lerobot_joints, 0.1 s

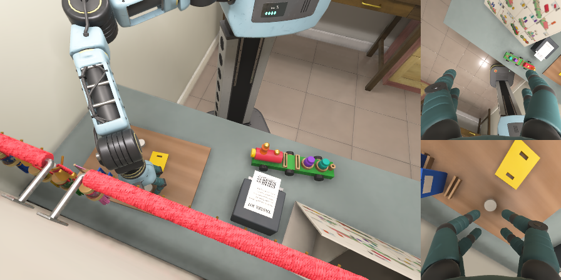R joints 88 77 -106 86 91 -71 -89, 455 -476 847, 2 1 -100, -15 99 0, 34, tips 18 -25 131, 19 26 131, -19 25 131, -19 -25 131. L joints 140 12 -139 41 -35 108 -73, 539 205 1262, 0 0 -100, 0 -100 0, 112, tips 19 66 131, 19 -66 131, -19 -66 131, -19 66 131. Torso joints 685. Base. Camera 694 -369 1463, -49 14 -86, 23 97 3
{"right_j1.pos": 88.0, "right_j2.pos": 76.8, "right_j3.pos": -106.0, "right_j4.pos": 86.4, "right_j5.pos": 90.8, "right_j6.pos": -70.9, "right_j7.pos": -88.9, "right_grip.pos": 31, "right_thumb_x.pos": 18.4, "right_thumb_y.pos": -25.0, "right_thumb_z.pos": 131.3, "right_index_x.pos": 18.6, "right_index_y.pos": 25.6, "right_index_z.pos": 130.9, "right_middle_x.pos": -18.6, "right_middle_y.pos": 25.3, "right_middle_z.pos": 131.0, "right_ring_x.pos": -18.6, "right_ring_y.pos": -25.2, "right_ring_z.pos": 131.1, "left_j1.pos": 139.9, "left_j2.pos": 11.6, "left_j3.pos": -138.8, "left_j4.pos": 41.4, "left_j5.pos": -34.6, "left_j6.pos": 107.9, "left_j7.pos": -73.2, "left_grip.pos": 100, "left_thumb_x.pos": 18.6, "left_thumb_y.pos": 66.1, "left_thumb_z.pos": 131.0, "left_index_x.pos": 18.6, "left_index_y.pos": -66.1, "left_index_z.pos": 131.0, "left_middle_x.pos": -18.6, "left_middle_y.pos": -66.1, "left_middle_z.pos": 131.0, "left_ring_x.pos": -18.6, "left_ring_y.pos": 66.1, "left_ring_z.pos": 131.0, "t1.pos": 684.8, "forward.pos": 0.0, "left.pos": 0.0, "turn_left.pos": 0.0}

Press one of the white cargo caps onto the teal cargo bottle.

{"right_j1.pos": 85.7, "right_j2.pos": 75.5, "right_j3.pos": -107.6, "right_j4.pos": 84.8, "right_j5.pos": 90.8, "right_j6.pos": -66.7, "right_j7.pos": -89.0, "right_grip.pos": 31, "right_thumb_x.pos": 18.4, "right_thumb_y.pos": -25.0, "right_thumb_z.pos": 131.3, "right_index_x.pos": 18.6, "right_index_y.pos": 25.1, "right_index_z.pos": 130.8, "right_middle_x.pos": -18.6, "right_middle_y.pos": 24.9, "right_middle_z.pos": 131.3, "right_ring_x.pos": -18.6, "right_ring_y.pos": -25.5, "right_ring_z.pos": 131.2, "left_j1.pos": 139.9, "left_j2.pos": 11.7, "left_j3.pos": -138.8, "left_j4.pos": 41.7, "left_j5.pos": -34.6, "left_j6.pos": 107.8, "left_j7.pos": -73.1, "left_grip.pos": 100, "left_thumb_x.pos": 18.6, "left_thumb_y.pos": 66.1, "left_thumb_z.pos": 131.0, "left_index_x.pos": 18.6, "left_index_y.pos": -66.1, "left_index_z.pos": 131.0, "left_middle_x.pos": -18.6, "left_middle_y.pos": -66.1, "left_middle_z.pos": 131.0, "left_ring_x.pos": -18.6, "left_ring_y.pos": 66.1, "left_ring_z.pos": 131.0, "t1.pos": 685.6, "forward.pos": -0.1, "left.pos": 0.1, "turn_left.pos": 0.0}
